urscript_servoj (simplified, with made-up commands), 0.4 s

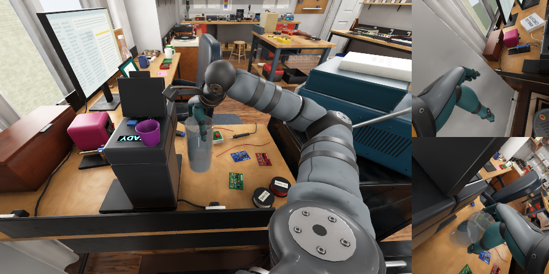R joints 73 83 -50 117 67 -90 54, 420 -364 186, 1 0 -100, 90 -43 1, 90, tips 16 -3 125, 22 105 125, 3 99 125, -13 94 122, -27 96 107. L joints 153 38 -85 84 109 -114 52, 334 154 471, -2 0 -100, -100 -3 2, 96, tips 15 12 123, 21 -106 124, 4 -106 125, -13 -107 122, -28 -104 102. Torso joints 594. Camera 111 -64 501, 52 -57 -64, -74 -68 0
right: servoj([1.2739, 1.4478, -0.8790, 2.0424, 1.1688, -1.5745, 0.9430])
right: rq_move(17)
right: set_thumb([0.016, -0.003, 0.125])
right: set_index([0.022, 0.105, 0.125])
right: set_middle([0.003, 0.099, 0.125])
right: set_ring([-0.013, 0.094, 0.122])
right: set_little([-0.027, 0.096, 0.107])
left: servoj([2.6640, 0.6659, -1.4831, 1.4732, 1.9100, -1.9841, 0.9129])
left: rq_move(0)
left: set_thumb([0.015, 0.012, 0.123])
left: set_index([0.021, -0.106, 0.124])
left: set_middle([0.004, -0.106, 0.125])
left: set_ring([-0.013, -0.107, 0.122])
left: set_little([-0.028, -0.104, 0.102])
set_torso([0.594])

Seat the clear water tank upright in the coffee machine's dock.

right: servoj([1.2727, 1.4460, -0.8813, 2.0415, 1.1728, -1.5805, 0.9423])
right: rq_move(57)
right: set_thumb([0.016, 0.040, 0.124])
right: set_index([0.020, 0.077, 0.129])
right: set_middle([0.004, 0.079, 0.124])
right: set_ring([-0.012, 0.091, 0.122])
left: servoj([2.6646, 0.6739, -1.4814, 1.4804, 1.9108, -1.9864, 0.9131])
